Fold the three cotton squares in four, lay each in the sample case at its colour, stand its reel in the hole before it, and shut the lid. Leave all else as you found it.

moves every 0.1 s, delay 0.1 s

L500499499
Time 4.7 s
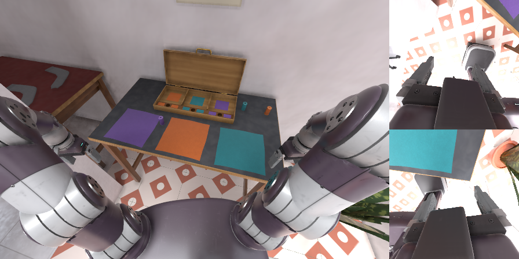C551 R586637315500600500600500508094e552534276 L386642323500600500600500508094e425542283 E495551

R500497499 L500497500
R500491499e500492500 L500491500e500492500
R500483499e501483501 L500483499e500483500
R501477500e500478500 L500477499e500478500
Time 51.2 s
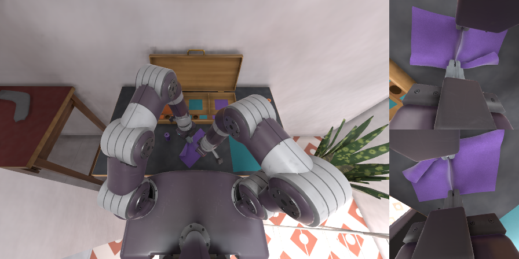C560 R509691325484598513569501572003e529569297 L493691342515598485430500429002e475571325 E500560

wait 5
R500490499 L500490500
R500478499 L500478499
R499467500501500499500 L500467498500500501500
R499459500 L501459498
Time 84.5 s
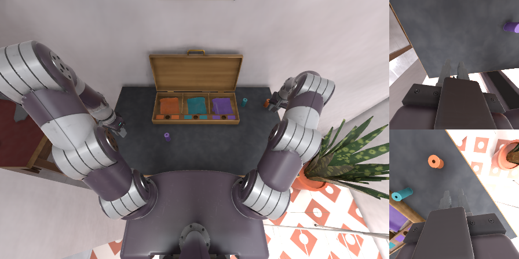C560 R615677386511598519587500451020e582580326 L410660337500600500594500465020e429545304 E500560

hold
B505500500
B518500500
B531499500
R499502504500501500500 B539499500
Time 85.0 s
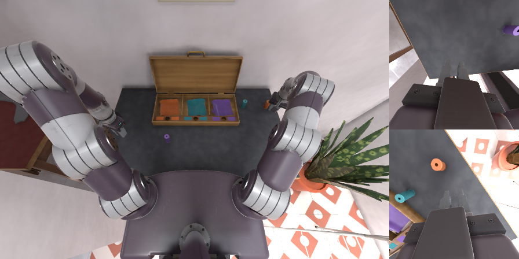C559 R615676388511597520587500451020e582580327 L410660339500600500594500465020e429545305 E500560

B537500500
B526500500
hold
hold
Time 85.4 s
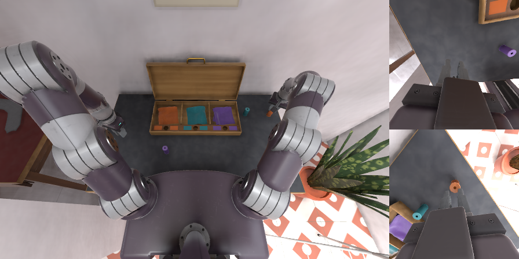C560 R615678384511598519587499451020e581579322 L410661336500600499594500465020e429545300 E500560

hold
R500500500
hold
hold
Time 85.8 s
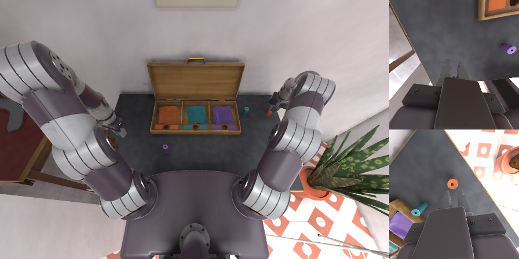C560 R615677387511597520587500451020e581579327 L410660338500600500594500465020e429545305 E500560

hold
hold
hold
hold
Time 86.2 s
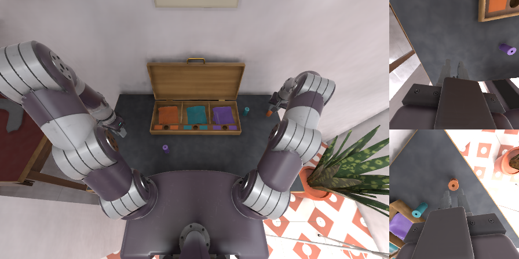C560 R615677386511597519587500451020e581579326 L410660337500600500594500465020e429545304 E500560

R502503503500500500532
R504507505
R505511504
R504514504
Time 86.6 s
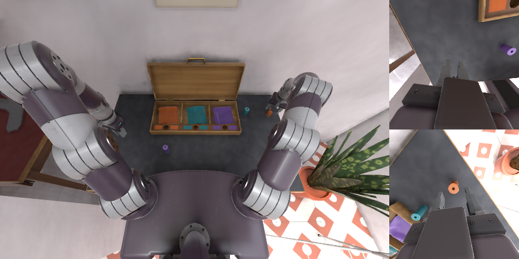C560 R616680388511598519587500451052e582582327 L410660337500600500594500465020e429545304 E500560

R503516504
R502515503
R501508502
hold
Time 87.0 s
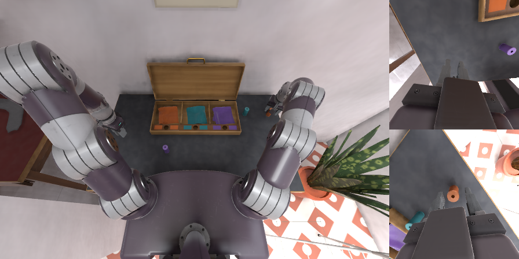C560 R617687390511598519587500451052e583589329 L410660337500600500594500465020e429545304 E500560

hold
hold
hold
R500500499500500500460
R500500499500500500460
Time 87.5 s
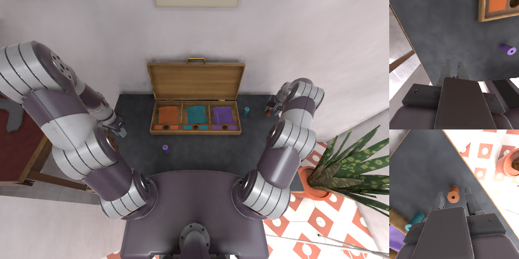C560 R617687390511597519587500451052e584590329 L410660337500600500594500465020e429545304 E500560

R500499499500500500460
R500499499500500500473
R500497499
R499487499
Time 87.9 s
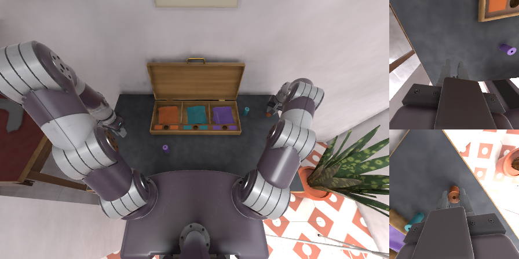C560 R618687390511598519587500451027e584590329 L410660337500600500594500465020e429545304 E500560

R499475499
R499465499
R497460499500499500500
R482467497500496500500
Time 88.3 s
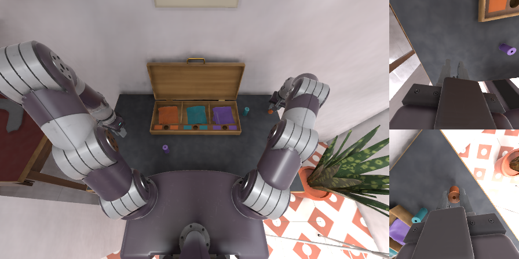C560 R617677390511597520587500451027e582583328 L410660337500600500594500465020e429545304 E500560

R465477494500492500500
R451488491499489500500
R442496490499488500500
R439499489499487500500
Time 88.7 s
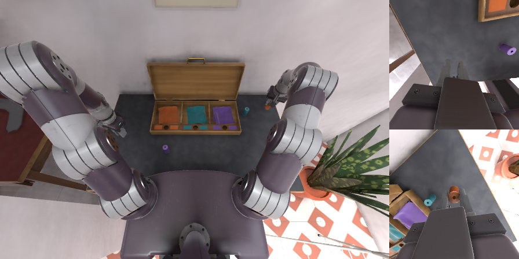C560 R604667388510597521592499460027e574570324 L410660337500600500594500465020e429545304 E500560

R438499489499486500500
R439499489499486501500
R438500489500486501500
R438500489500486501500
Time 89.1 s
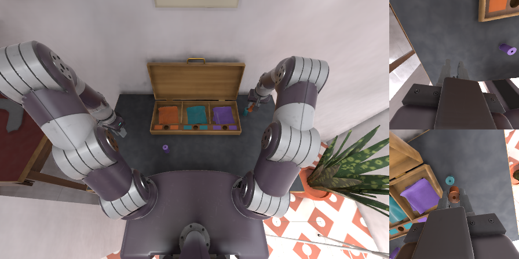C560 R577667383507597522598498479027e561563322 L410660337500600500594500465020e429545304 E500560

R438499489499486501500
R439499489499486501500
R438500488500486502500
R439499489500486502500
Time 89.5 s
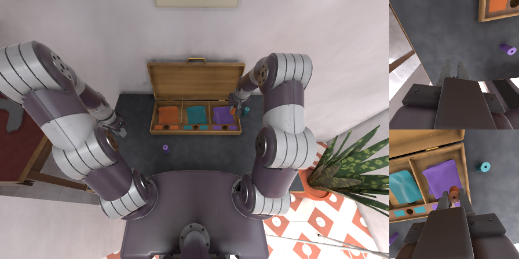C560 R551667379502597522600498500027e548559320 L410660337500600500594500465020e430545304 E500560

R439499489500486501500
R439500489500486502500
R439500488499486502500
R438499488499486501500
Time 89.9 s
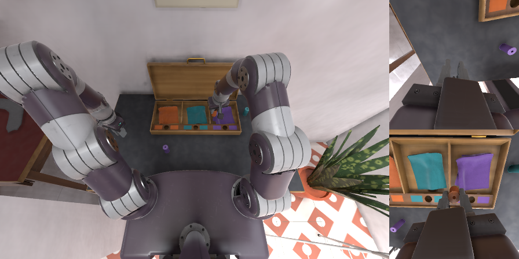C560 R524667375496597523598499521027e536558317 L410660338500600500594500465020e430545304 E500560

R439499489500486501500
R438500488500486502500
R438499488500486502500
R439499488500486501500
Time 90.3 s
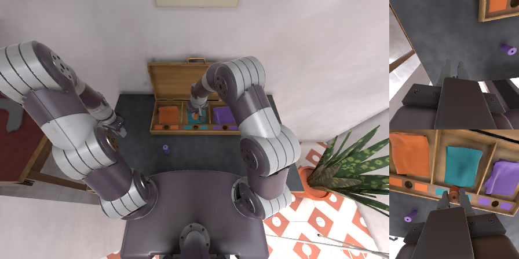C560 R497667370491597521591499541027e523560315 L410660338500600500594500465020e430545304 E500560

R439499488500486501500
R440499488500486501500
R445501489500487501500
R459509492500491501500
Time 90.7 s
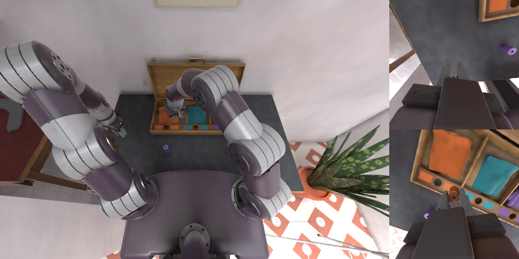C560 R470666365488598518581499559027e509565313 L411660338500600500594500465020e430545304 E500560

R473519494500494501500
R487523496
R497521498
R501513499
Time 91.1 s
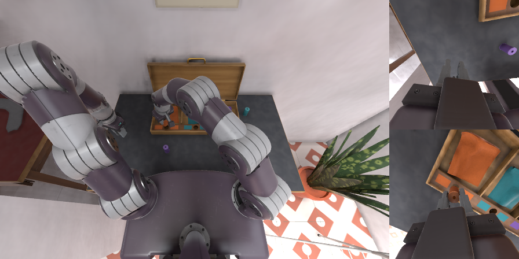C560 R457673363486598516574500567027e502573314 L411660338500600500594500465020e430545304 E500560

hold
hold
hold
hold
hold
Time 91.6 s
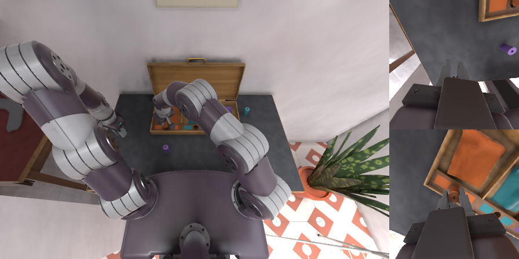C560 R457677363485597517574500567027e501575315 L411660338500600500594500465020e430545304 E500560

hold
R502498499
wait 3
R501500499
R502502499
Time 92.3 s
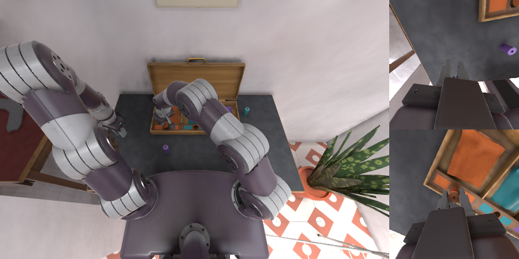C560 R457677363485597517574500567027e501574315 L411660338500600500594500465020e430545304 E500560

R503503499
R504504499
R503504499
R502504499
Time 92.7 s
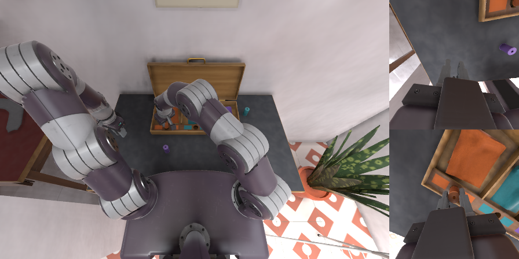C560 R458679363485598517574500567027e501575315 L411660338500600500594500465020e430545304 E500560

R501503499
R501503499
R501504498
R501506499
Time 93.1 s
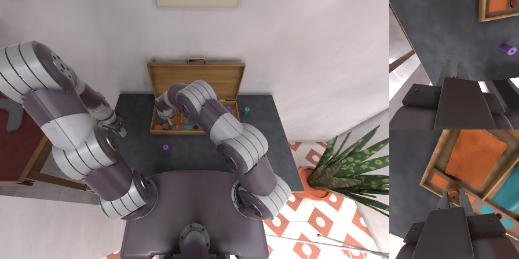C560 R458680363485597517574500567027e501576316 L411660338500600500594500465020e430545304 E500560

R501506500
R501504499
R501503499
R501503499
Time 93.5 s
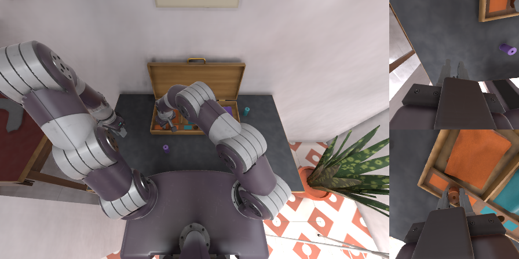C560 R459683363485597517574500567027e501578316 L411660338500600500594500465020e430545304 E500560

R501503499
R501504499
R501503499
hold
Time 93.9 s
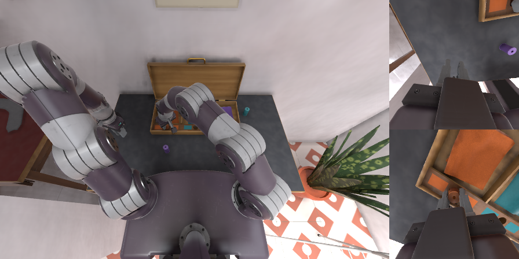C560 R459685363485597517574500567027e500580317 L411660338500600500594500465020e430545304 E500560

hold
R501498499500500500514
R501496499
R501486499
R503476499
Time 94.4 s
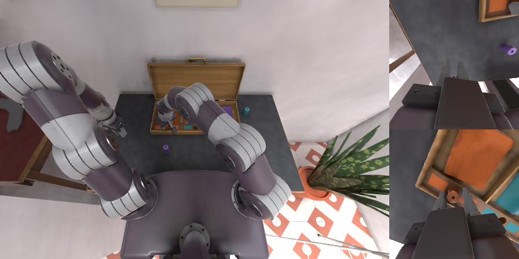C560 R459685363485597517574500567041e500579316 L411660338500600500594500465020e430545304 E500560

R511471502500502500500
R524474504499505500500
R542484508498510499500
R558494512498514498500
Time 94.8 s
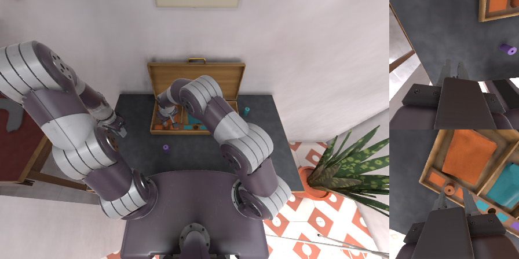C560 R464674364485598517577500564041e505571315 L411660338500600500594500465020e430545304 E500560

R566499513498515498500
R567500512497515498500
R566499512498515498500
R567499512498516498500
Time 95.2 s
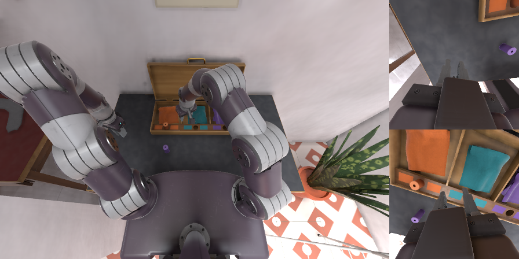C560 R490673369491598516589501546041e518565318 L411660338500600500594500465020e430545304 E500560

R566499512497516498500
R568499513497516498500
R566499512498515498500
R566500512498515498500
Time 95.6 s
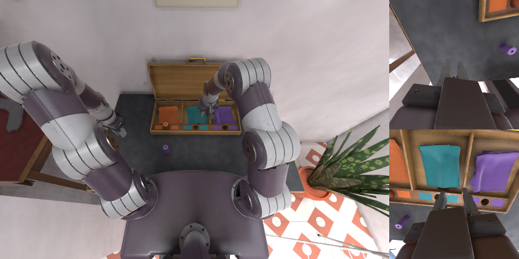C560 R519672375496599513597501524041e533564322 L410660338500600500594500465020e430545304 E500560

R567501512498516499500
R566502512498516499500
R562504511498514499500
R559505510498513499500
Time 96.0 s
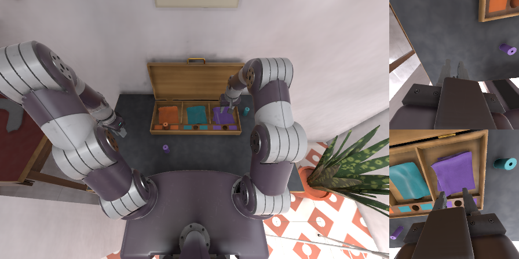C560 R547673381499599510600501500041e547566326 L410660337500600500594500465020e430545304 E500560

R556507510498513499500
R553508510498513499500
R543506508499510499500
R531504505499507499500
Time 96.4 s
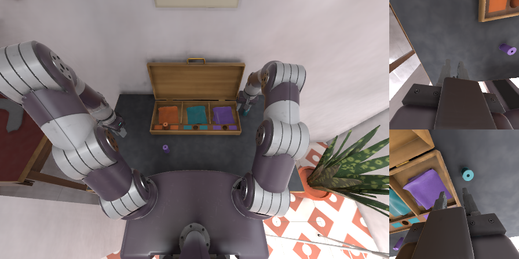C560 R571676385501600506598501481041e560573330 L410660337500600500594500465020e429545304 E500560

R517502502500504499500
hold
hold
hold
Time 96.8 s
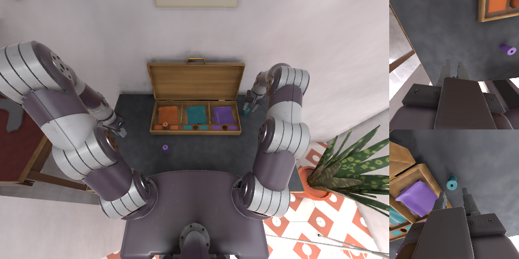C560 R579677387501600506597500474041e565576331 L410660337500600500594500465020e429545304 E500560

hold
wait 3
R499499499
hold
hold
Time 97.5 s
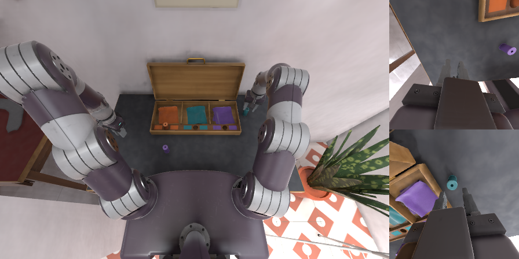C560 R579677387502600506597500474041e564576331 L410660337500600500594500465020e429545304 E500560

hold
R500504503500500500511
R501510508
R501514508
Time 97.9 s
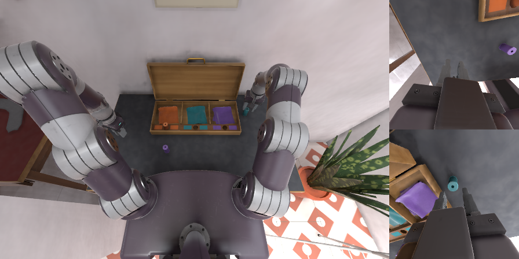C560 R579679388502600506597500474051e565577332 L410660337500600500594500465020e429545304 E500560

R501516506500499500500
R501515504
R501512502
R501506501
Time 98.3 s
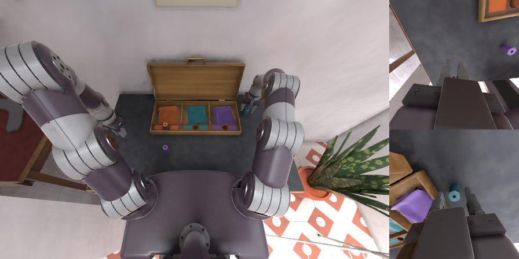C560 R580685391502600505597500475052e565585335 L410660337500600500594500465020e429545304 E500560

hold
hold
R500499499
R500499499500500500460
R500499499500500500460
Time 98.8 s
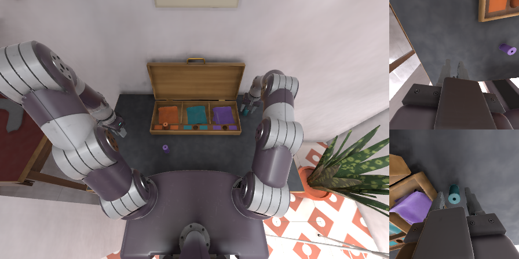C560 R580687391502600505597500475052e565586335 L410660337500600500594500465020e429545304 E500560

R500499499500500500463
hold
R500497499
R500487499
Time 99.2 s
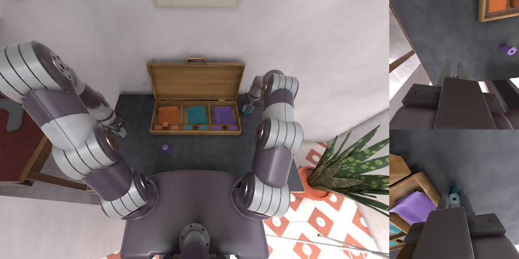C560 R580687391502600505597500475027e565586335 L410660337500600500594500465020e429545304 E500560

R500475499
R500465499
R497459498
R482467492500496500500
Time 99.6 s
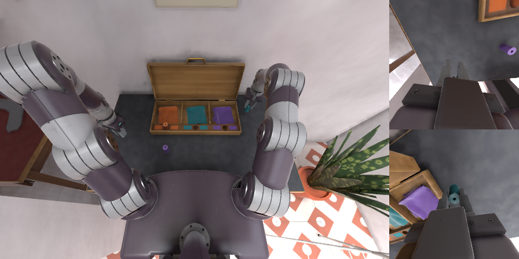C560 R580675391502600506597500475027e565580333 L410660337500600500594500465020e429545304 E500560

R464479486499491500500
R451490481499488500500
R444496478499486501500
R442498477499485501500
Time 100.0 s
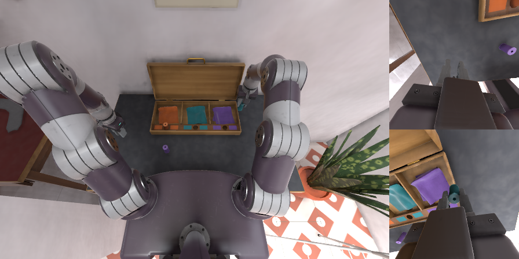C560 R563667385502600506599499489027e557568328 L410660337500600500594500465020e429545304 E500560

R441499477499485501500
R441499477500485501500
R441499477500485501500
R441499477499485501500
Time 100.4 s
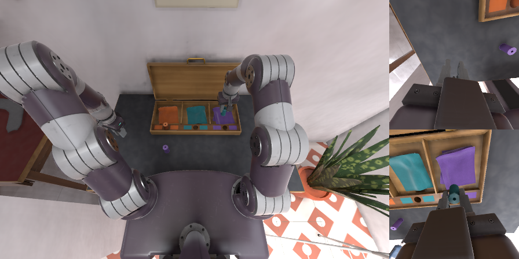C560 R537667376500600506599499512027e543562323 L410660337500600500594500465020e430545304 E500560

R442500476499485501500
R443500477499486501500
R446501479499487501500
R459509483500489501500
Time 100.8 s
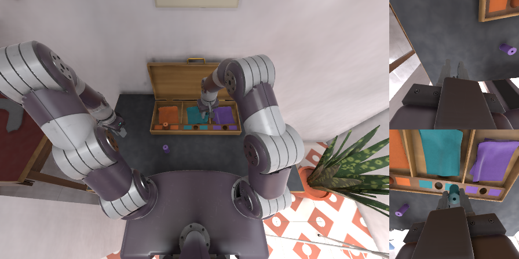C560 R512667366499600505594499533027e530559318 L410660338500600500594500465020e430545304 E500560

R473518488500492501500
R487523494
R497522498
R501514499
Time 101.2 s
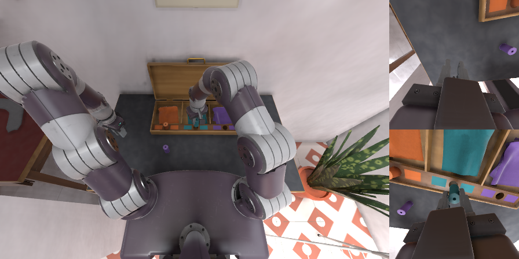C560 R502675362498600505591500541027e522563318 L411660338500600500594500465020e430545304 E500560

hold
hold
hold
hold
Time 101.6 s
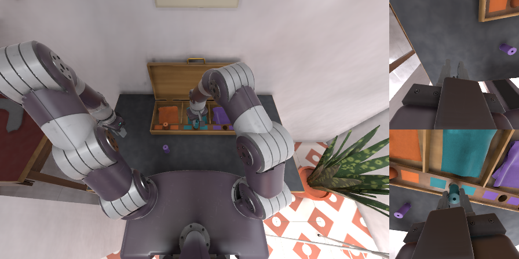C560 R502677362498600505591500541027e522566319 L410660338500600500594500465020e430545304 E500560

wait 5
R501500499
R500503499
R500504499
R499504499
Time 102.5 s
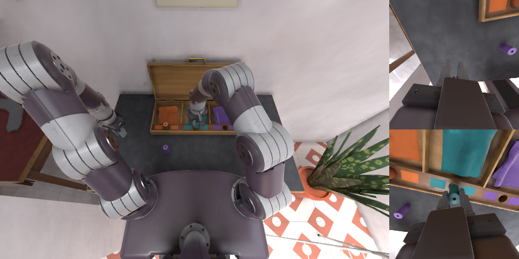C560 R502678362498600505591500541027e521566320 L410660338500600500594500465020e430545304 E500560

R500505499
R501505499
R501504499
R501504499
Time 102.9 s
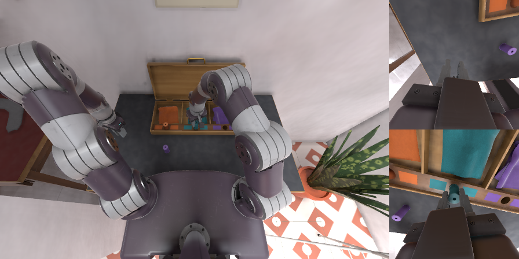C560 R501680362498600505591500541027e521568321 L410660338500600500594500465020e430545304 E500560

R501505499
R501505499
R501504499
R501504499
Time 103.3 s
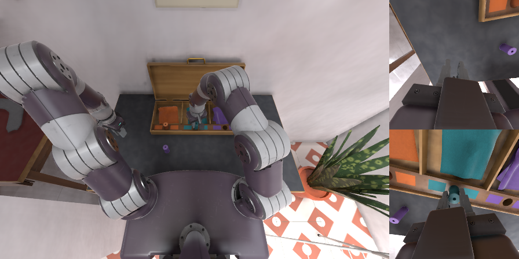C560 R501683362498600505591500541027e520570321 L410660338500600500594500465020e430545304 E500560

R501505499
R500505499
R500503499
hold
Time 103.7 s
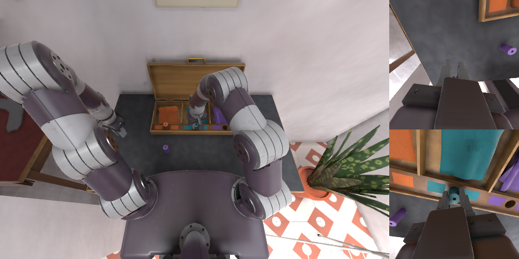C560 R501685362498600505591500541027e520571322 L410660338500600500594500465020e430545304 E500560

hold
R501499500500500501514
R501496500
R501486499
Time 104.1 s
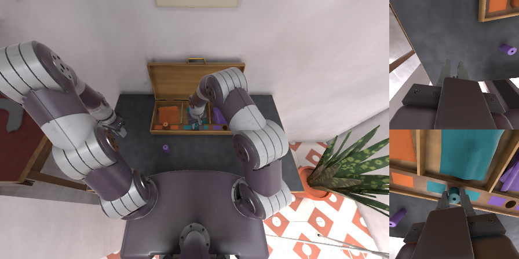C560 R501685362498600505591500541041e520571322 L410660338500600500594500465020e430545304 E500560

R500476497500499500500
R494472491500497499500
R484474483499494499500
R471484470498489499500
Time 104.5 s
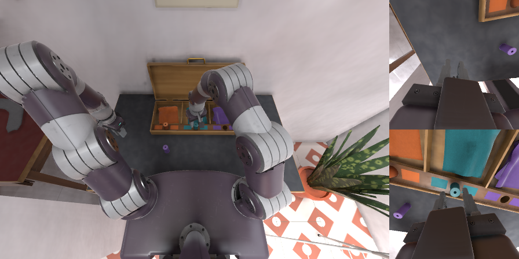C560 R500677361498600505590500543041e520565318 L410660337500600500594500465020e430545304 E500560

R460495459498484499500
R456499454498482499500
R456501453498482499500
R458505455498483500500
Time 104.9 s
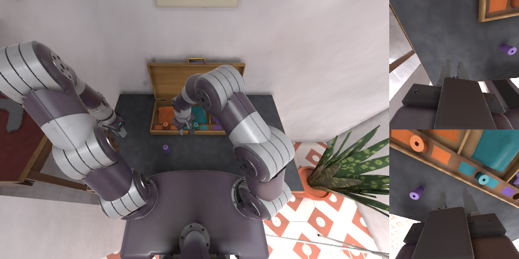C560 R484673345499600503579499562041e512561309 L410660338500600500594500465020e430545304 E500560

R462509458498485500500
R470510467498488500500
R480508478498492500500
R490504489499496500500
